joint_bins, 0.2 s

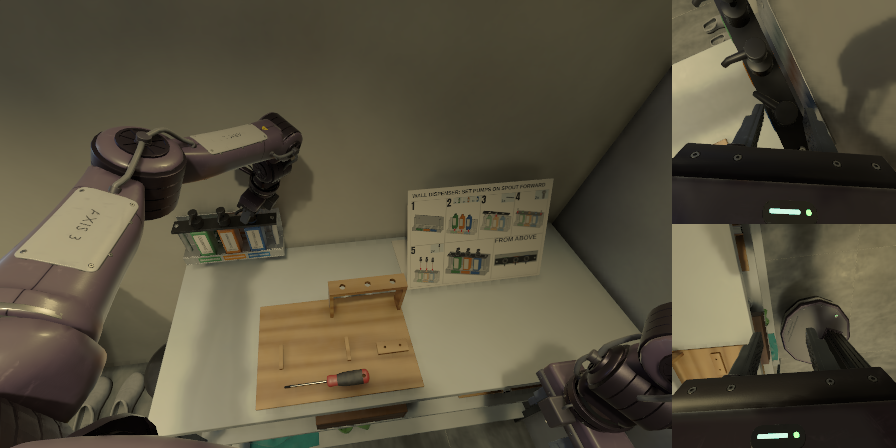R joints 94 72 -114 131 -74 -15 35, 326 -278 230, 2 -4 -100, -92 -38 0, 50. L joints 88 25 -117 44 -76 -9 15, 630 403 228, 5 47 -88, 99 -12 0, 46. Torso joints 919. Base. Head 16 47. Camera 135 21 809, 65 19 -73, 28 -96 0

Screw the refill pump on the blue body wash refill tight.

128 128 128 128 128 128 128 116 125 127 127 123 131 129 126 65 128 128 128 128 128 128
